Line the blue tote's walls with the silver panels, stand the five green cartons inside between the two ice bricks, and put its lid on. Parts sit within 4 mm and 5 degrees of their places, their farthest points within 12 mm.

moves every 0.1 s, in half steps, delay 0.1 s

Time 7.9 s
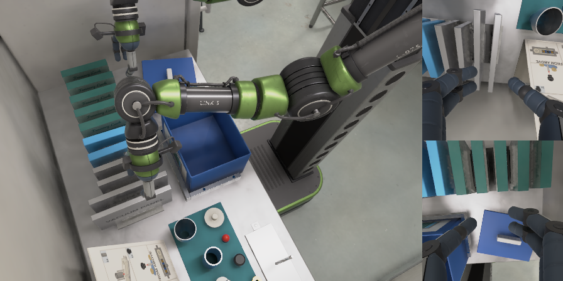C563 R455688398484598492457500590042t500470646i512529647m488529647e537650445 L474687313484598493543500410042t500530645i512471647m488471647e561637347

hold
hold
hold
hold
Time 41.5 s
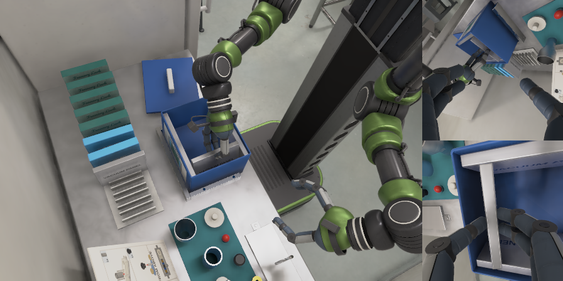C563 R520711345499596471458526587010t500486645i512513646m488513646e563666447 L559679300442556559453536419075t500546646i512455647m488455647e619666362

R505514495
R502508500
R502504502t500507498i500493498m500494498
R500502502t500502499i500498499m500498499
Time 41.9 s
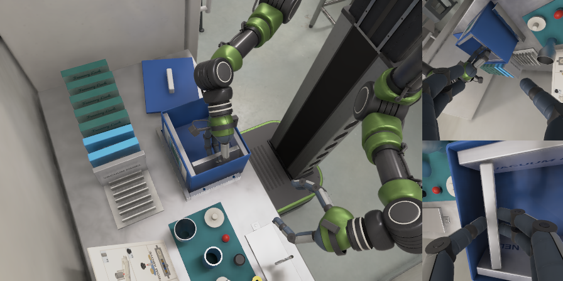C563 R521713344498595470459526587010t500485645i512513646m488513646e563666447 L559679300442556559453536419075t500546646i512455647m488455647e619666362

Rt500499500i500501500m500501500
Rt500498500i500502500m500502500
Ri500502500m500502500
Rm500502500
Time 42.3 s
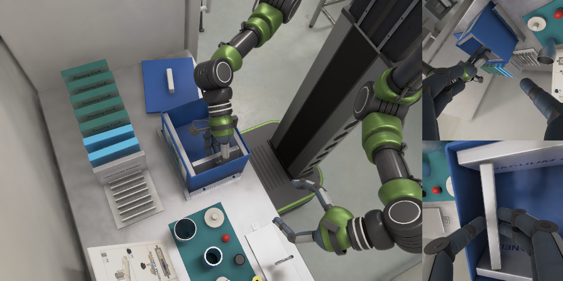C563 R521713344498595470459526587013t500484645i512514646m488514646e563666447 L559679300442556559453536419075t500546646i512455647m488455647e619666362

Ri500501500
R502496502496500499500
R502494502491500495500
R502490502483500492500
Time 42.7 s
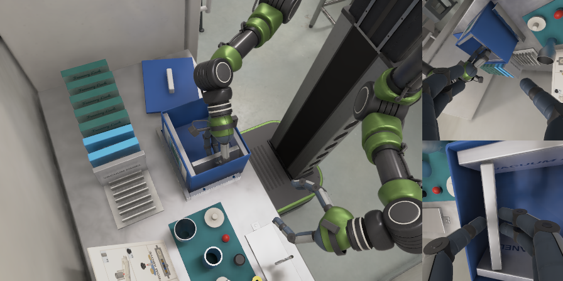C563 R521713344499595469459528587016t500483645i512516646m488516646e563666447 L559679300442556559453536419075t500546646i512455647m488455647e619666362

R502486502479500491500
R504484501474500487500i500501500
R504482501472500488500t500499500
R504484499472500488500m500501500
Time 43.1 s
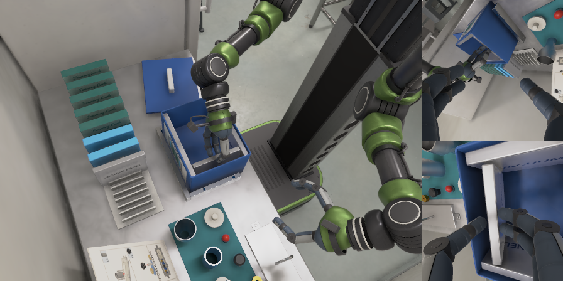C563 R521711343504591458461540583016t500483645i512516646m488516646e565666450 L559679300442556559453536419075t500546646i512455647m488455647e619666362

R505486495476500489500i500501500
R509492489483500492500t500499500
R512496482487500494500
R510498485
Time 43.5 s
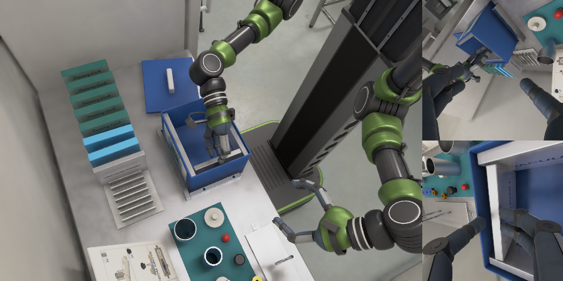C563 R522709342509584446463553576018t500482645i512517646m488517646e566666452 L559679300442556559453536419075t500546646i512455647m488455647e619666362

hold
hold
hold
hold
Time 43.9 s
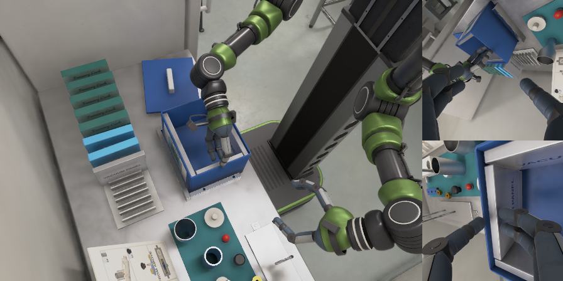C563 R523709340510583444464555575018t500482645i512517646m488517646e565666451 L559679300442556559453536419075t500546646i512455647m488455647e619666362

R500488502
R498474502
R488454502502500502500
R472444502506500503500t500498500i500502500m500502500
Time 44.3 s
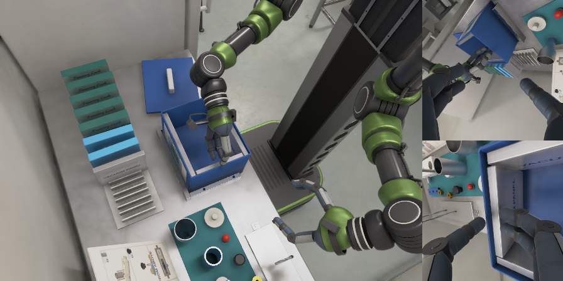C563 R523707340510582444464555575018t500482645i512517646m488517646e565666451 L559679300442556559453536419075t500546646i512455647m488455647e619666362

R445452499513500506500
R419468497519500507500
R397484496523500509500
R382494496528500510500
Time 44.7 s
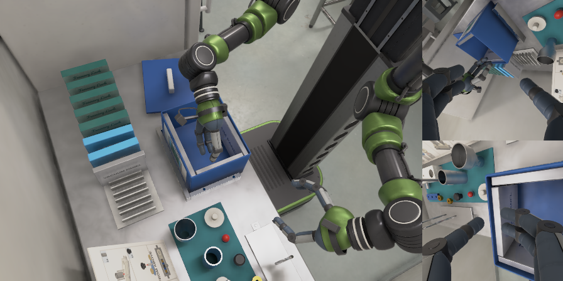C563 R513700339508587451462548579022t500480645i512519646m488519646e561665447 L559679300442556559453536419075t500546646i512455647m488455647e619666362

R374500497530500512500
R374502495530498512500
R374506495530498512500
R374510497530500512500
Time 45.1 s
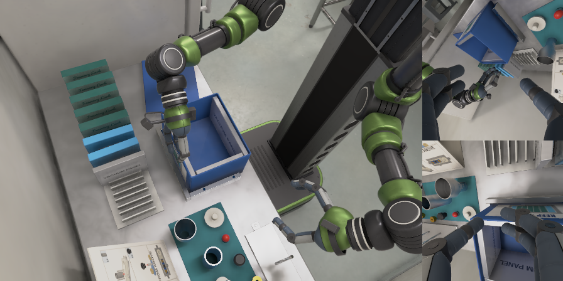C563 R492700338502594466459532586022t500480645i512519646m488519646e547661434 L559679300442556559453536419075t500546646i512455647m488455647e619666362

R374514497530500512500
R376518497530500512500
R382520496528500512500
R393520496526500513500
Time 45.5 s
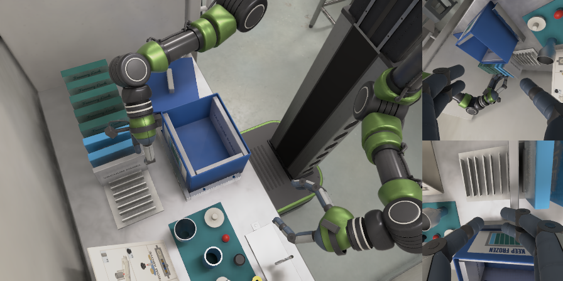C563 R470703338496599483458514589022t500480645i512519646m488519646e532651422 L559679300442556559453536419075t500546646i512455647m488455647e619666362

R415514497519500509500
R439510500515500508500
R468504502
hold
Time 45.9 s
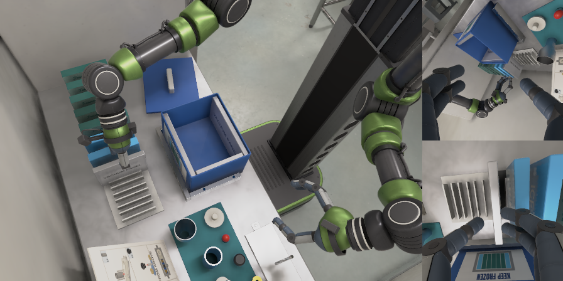C563 R456706337492600495457501590022t500480645i512519646m488519646e519639413 L559679300442556559453536419075t500546646i512455647m488455647e619666362

hold
R501498504
hold
hold
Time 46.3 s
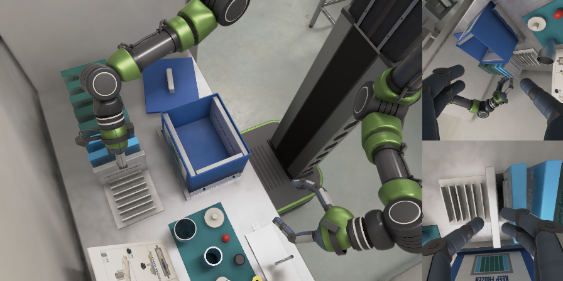C563 R455706337491599496457500590022t500480645i512519646m488519646e518637412 L559679300442556559453536419075t500546646i512455647m488455647e619666362

R500508502
R500520502
R501534504
R501542504
